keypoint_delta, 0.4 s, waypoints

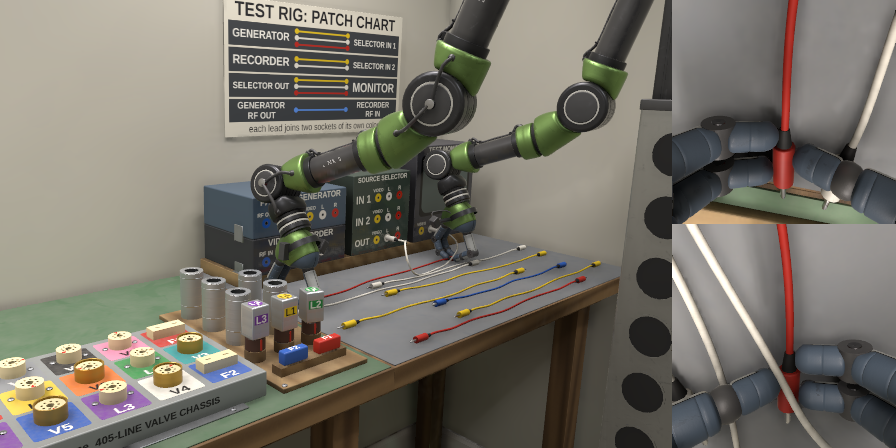R 294 414 1494, -3 99 15, -59 -14 79, 8, tips 0 -11 126, 12 14 131, -12 15 130. L -72 414 1130, -8 100 -2, 75 5 -66, 8, tips 0 13 127, 12 -12 130, -12 -13 131. Base. Camera 413, 1 21 98, 100 -3 0

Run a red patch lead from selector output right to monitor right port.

R498508500497499508507502495t500509495i500490494m500488495 L500507501502500497495499503t500503503i500502501m500500500 B500500500
